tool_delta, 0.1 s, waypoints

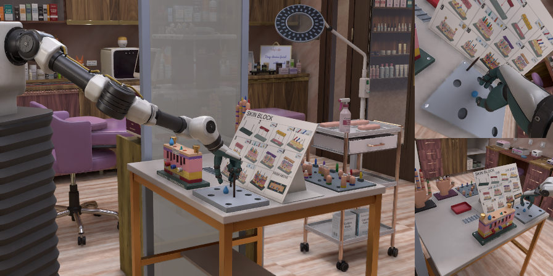R 67 518 1924, 0 100 0, 84 0 54, 30, tips 15 24 124, 24 69 126, 6 69 125, -10 41 67, -21 39 60. Base. Camera 588, 0 19 98, 100 0 0

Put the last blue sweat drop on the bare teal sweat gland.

R500500500500500500501t500500500m500499500r500500500l500500500 B500500501
